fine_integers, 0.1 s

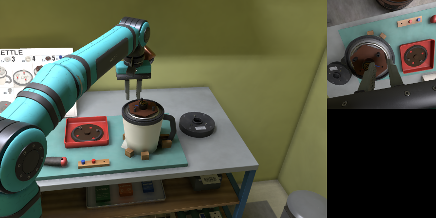R 390 -471 257, 0 0 -100, 38 93 0, 26. Base. Camera -412 10 811, 67 -51 -54, -57 -82 7
38969,-47068,25733,-6073,-30814,25,2555,0,0,0

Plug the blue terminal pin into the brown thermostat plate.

39200,-40730,24725,-5398,-30931,19,2555,2,-10,-2
